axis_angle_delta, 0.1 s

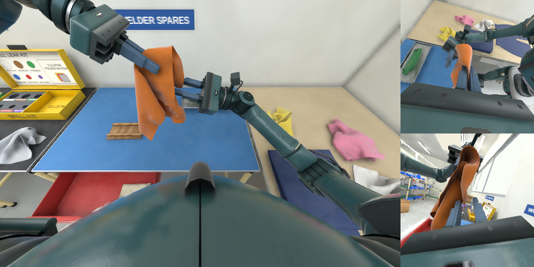R 442 62 1126, -3 95 32, 86 -14 50, 26. L 402 101 1200, 0 -79 -62, -100 0 -1, 4. Base. Head 0 52. Camera 105 0 1336, 62 0 -78, 0 -100 0

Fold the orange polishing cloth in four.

right position: 0.0 0.0 0.0
left gripper: 0.6
base: 0.0 0.0 0.0
